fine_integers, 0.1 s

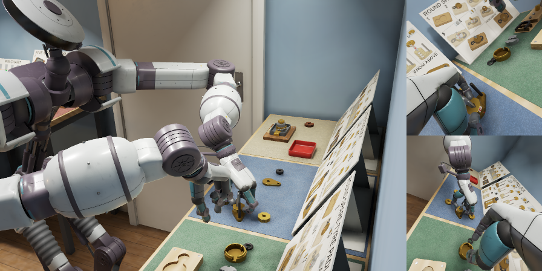R 750 -87 154, 1 1 -100, 17 98 2, 11, tips 21 36 153, 23 80 155, 8 55 93. L 710 135 15, 2 0 -100, -97 26 -2, 17, tips 25 -32 133, 26 -83 135, 9 -56 79. Camera 1203 -790 726, -51 76 -40, 84 54 -5
75006,-8697,15443,2711,31192,231,1135,2146,3557,15296,2314,8004,15458,831,5461,9287,70988,13486,1520,-19064,24774,-215,1739,2454,-3175,13335,2601,-8312,13544,874,-5597,7899

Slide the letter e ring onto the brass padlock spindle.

75005,-8695,15449,2712,31191,233,1142,2134,3566,15295,2293,8034,15458,900,5453,9254,70991,13488,1014,-19059,24768,-218,231,2549,-4214,12978,2764,-7221,13147,876,-5608,7901
